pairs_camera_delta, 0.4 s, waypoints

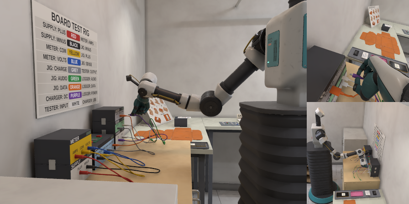R -107 76 1338, -44 90 2, 15 5 99, 0, tips 17 35 107, 18 56 109, 7 45 64, -10 43 56, -22 42 51. Base. Camera 1198, -1 -100 -8

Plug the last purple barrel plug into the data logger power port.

position x=-12 y=-2 z=+2 rotation rx=-0.3 ry=+1.6 rz=-1.2 grip=-1 thumb thumb_x=+0 thumb_y=+5 thumb_z=-2 index index_x=+1 index_y=-5 index_z=-2 middle middle_x=+0 middle_y=+0 middle_z=+0 ring ring_x=+0 ring_y=+0 ring_z=-1 little little_x=+1 little_y=-1 little_z=+0 | base forward=+0 left=+1 turn_left=+0.0
